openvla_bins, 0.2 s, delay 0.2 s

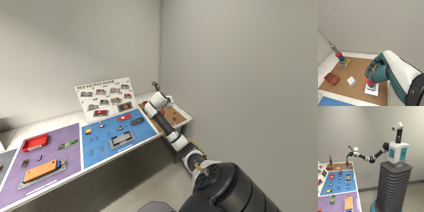R 32 -23 781, -29 26 92, 90 -25 35, 1, tips 19 34 124, 17 56 124, 7 44 71, -10 41 64, -22 40 57. Base. Head -43 35. Camera 639, 2 -81 -59

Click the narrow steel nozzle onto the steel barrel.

128 125 126 128 128 128 11 128 127 128 128 129 128 128 128 128 128 128 128 128 128 129 128 128 128 128 128
